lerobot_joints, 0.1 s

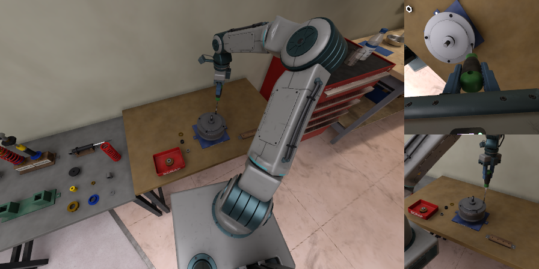R joints 45 41 54 93 -35 65 130, 589 -81 277, 0 0 -100, 93 -37 0, 31. Torso joints 596. Base. Head -12 55. Camera -7 134 796, 55 -12 -82, -22 -98 0
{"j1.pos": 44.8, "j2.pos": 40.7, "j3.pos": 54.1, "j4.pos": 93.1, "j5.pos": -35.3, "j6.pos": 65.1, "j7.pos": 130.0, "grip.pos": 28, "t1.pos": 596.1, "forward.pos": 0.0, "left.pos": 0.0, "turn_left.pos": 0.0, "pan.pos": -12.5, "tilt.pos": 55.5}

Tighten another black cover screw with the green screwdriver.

{"j1.pos": 47.9, "j2.pos": 43.7, "j3.pos": 60.2, "j4.pos": 93.5, "j5.pos": -40.6, "j6.pos": 67.2, "j7.pos": 104.2, "grip.pos": 20, "t1.pos": 596.5, "forward.pos": 0.0, "left.pos": 0.0, "turn_left.pos": 0.0, "pan.pos": -12.4, "tilt.pos": 55.5}
